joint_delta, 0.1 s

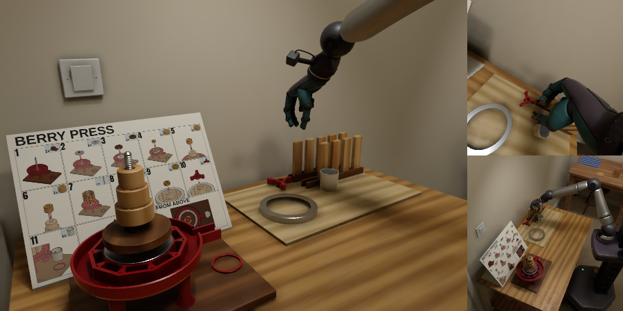R joints 48 42 35 83 -45 28 29, 642 -243 223, 0 1 -100, 92 -38 0, 26, tips 15 27 124, 23 67 125, 6 67 125, -10 40 66, -21 39 60. Torso joints 695. Base. Camera 187 526 402, 64 -71 -29, -75 -66 -3

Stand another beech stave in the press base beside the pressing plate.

R575566548439510513387499t500500500i500499500m500500500r500500499l500500500 B500500500
